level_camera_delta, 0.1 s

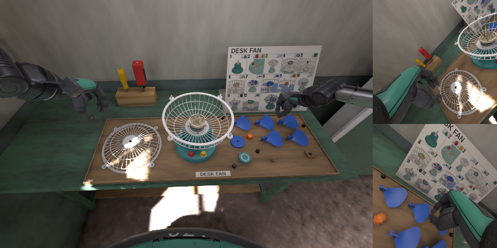R 385 491 469, -1 100 -1, -1 1 100, 0, tips 16 38 123, 17 55 124, 6 43 73, -10 40 65, -21 39 59. L -254 335 322, 0 100 0, -22 0 -98, 23, tips 15 -28 124, 24 -66 125, 7 -65 126, -10 -40 66, -21 -39 60. Base. Head 0 49. Camera 1425, 0 77 64, 100 0 0

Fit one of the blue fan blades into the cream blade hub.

R538527515501502499506t499493502i499508502m500500501r500500501l500500501 L500500500500500500499t500500500m500500500r500499500l500500499 B500500500
